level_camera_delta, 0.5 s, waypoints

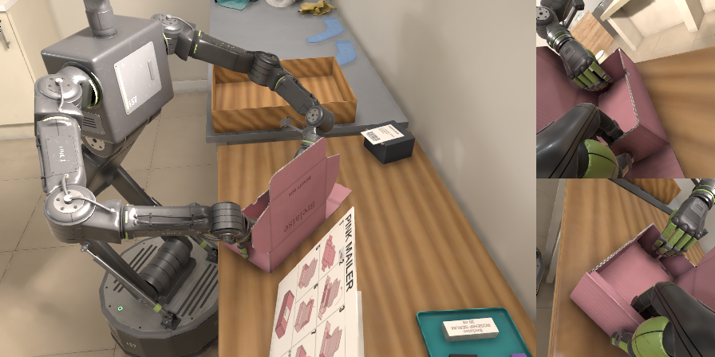R -72 828 744, -2 100 -4, 49 5 87, 2, tips 19 41 125, 20 59 124, 2 56 122, -13 56 121, -28 58 109. L 54 823 954, -1 99 -14, 54 12 83, 0, tips 14 -46 121, 18 -56 125, 3 -59 125, -13 -54 122, -28 -55 109. Base. Camera 1639, -2 62 78, 100 3 0

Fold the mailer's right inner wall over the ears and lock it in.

R501501498500500500498t497536481i500478490m503484490r500500500l500500500 L499488499502507501506t499505500i498495500m499495500r500495500l500495500 B500500500
